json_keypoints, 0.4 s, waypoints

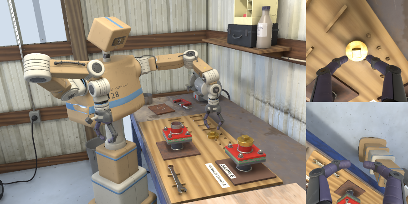R 301 -303 242, 0 0 -100, -100 0 0, 24, tips 0 -21 130, 0 20 130. L 450 376 80, 0 -1 -100, 99 17 0, 42, tips 0 30 146, 0 -29 147. Base. Camera 1109 -952 740, -61 73 -32, 78 62 -7
{"right": {"points": [301.1, -303.6, 362.0, 323.3, -303.1, 242.0, 278.9, -303.0, 242.0], "thumb": [0.0, -20.8, 130.1], "index": [0.0, 20.2, 130.3]}, "left": {"points": [449.8, 376.3, 200.3, 480.9, 380.8, 80.4, 419.4, 370.5, 80.3], "thumb": [0.0, 30.0, 145.8], "index": [0.0, -29.0, 146.7]}, "base": [0.0, 0.0, 0.000]}

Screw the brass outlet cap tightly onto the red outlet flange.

{"right": {"points": [301.1, -303.5, 362.1, 323.4, -302.9, 242.1, 278.9, -302.8, 242.1], "index": [0.0, 20.3, 130.2]}, "left": {"points": [450.2, 375.4, 169.0, 480.3, 381.7, 48.9, 419.1, 369.5, 49.2], "thumb": [0.0, 29.9, 145.8], "index": [0.0, -29.1, 146.6]}, "base": [0.0, -0.1, 0.000]}
